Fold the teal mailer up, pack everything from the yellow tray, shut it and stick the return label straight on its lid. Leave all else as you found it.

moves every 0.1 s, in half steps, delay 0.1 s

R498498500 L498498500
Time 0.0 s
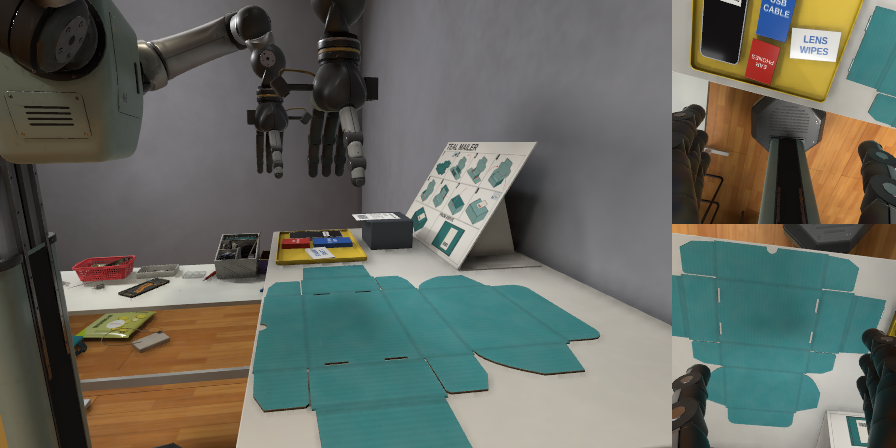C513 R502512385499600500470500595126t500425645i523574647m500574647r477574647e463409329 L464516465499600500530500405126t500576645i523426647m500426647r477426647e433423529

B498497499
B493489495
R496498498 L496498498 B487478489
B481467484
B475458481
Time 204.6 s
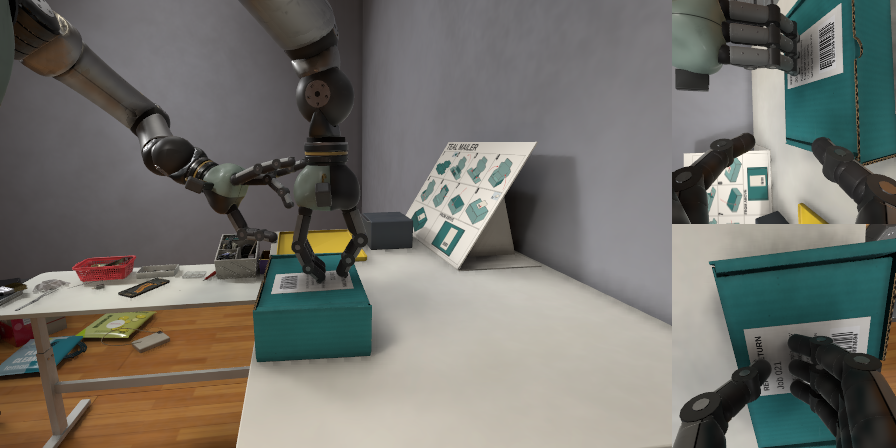C513 R497546376500600500400500494012t500481647i523512647m500512647r477512647e463443317 L476533405583544467455589507052t500535645i523398629m500466646r477399631e378484496

R492504498 L536506595499510502500
R482484497t500502500 L533504590500510500500
R475476494t500502500 L526502573500508500500
R462484495t500501500 L518500556500506500500
R462508493e502496488 L509498532500504500500
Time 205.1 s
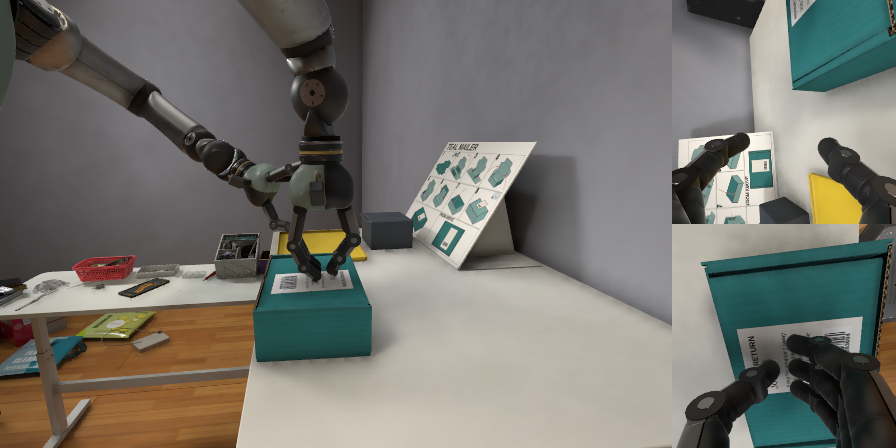C513 R495545376500600500400500494006t500487645i523511647m500511647r477511647e463441315 L484535428580544460456589510059t500539645i523398629m500463646r477399631e372470502

R480522496e502508501 L504498514
R497524497
R500516500
R492500498t500498501
R485482495
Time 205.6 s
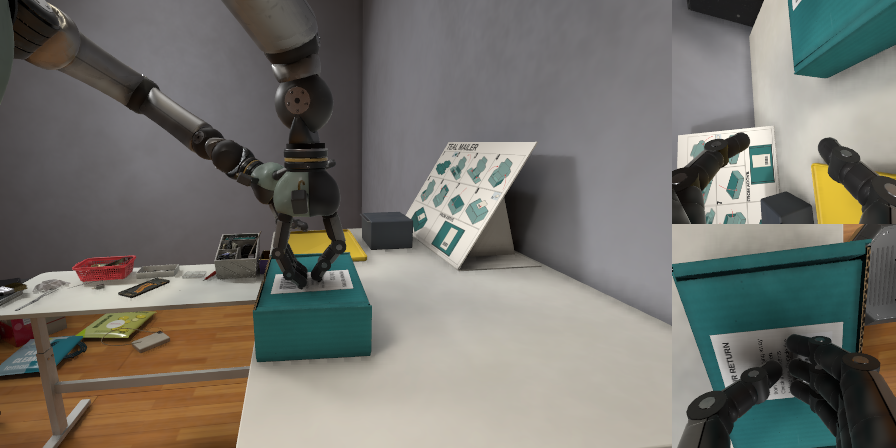C513 R490548375500600500400500494004t500489644i523511647m500511647r477511647e463442314 L486535435579545458456589511059t500539645i523398629m500462646r477399631e372469503

R474474496t500498501
R460486494t500499500
R460506494
R478522497 L497498497
R494526498
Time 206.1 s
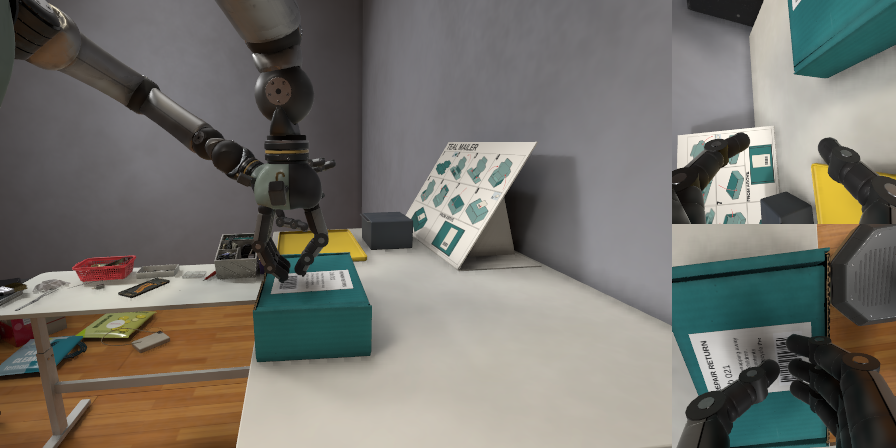C513 R483545375500600500400500494006t500487645i523511647m500511647r477511647e463440311 L486535435579545458456589511059t500539645i523398629m500462646r477399631e372469503

R499518498
R497500497t500499501
R497480497
R500456487t500495501i500504500m500504500r500504500
R501436471t500492500i500507500m500507500r500507500
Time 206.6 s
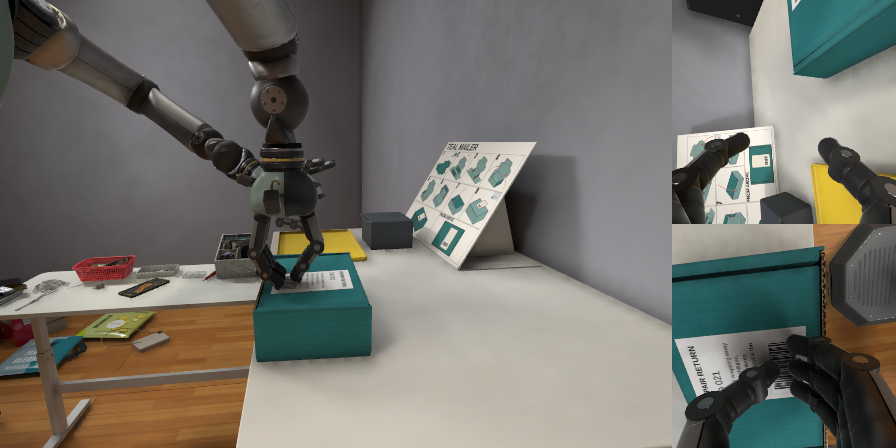C513 R482547375500600500400500494006t500487645i523511647m500511647r477511647e463441310 L486535435579545458456589511059t500539645i523398629m500462646r477399631e372469502

R502440446t500490500i500510500m500510500r500510500
R507462423t500489500i500512500m500511500r500511500e496468432
R510482407t500488500i500512500m500512500r500512500
R510488405t500487500i500512500m500512500r500512500
R509488409t500487500i500512500m500512500r500512500
